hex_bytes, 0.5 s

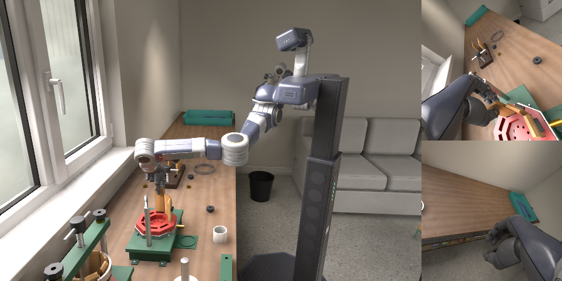R 324 331 1813, 0 100 0, -70 0 72, 16, tips 15 31 124, 23 63 126, 6 62 126, -10 40 66, -22 39 59. L -198 539 1014, 2 100 1, -1 1 -100, 5, tips 15 -35 124, 24 -55 126, 7 -56 125, -10 -43 56, -22 -42 51. Base. Camera 735, 0 31 95, 100 -1 0

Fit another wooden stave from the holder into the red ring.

7FE801801800800800D608008008008008008008008008008008008008008008007FF80D8757F98057FBFFF800800800800800800800800800800800800800800800800800800
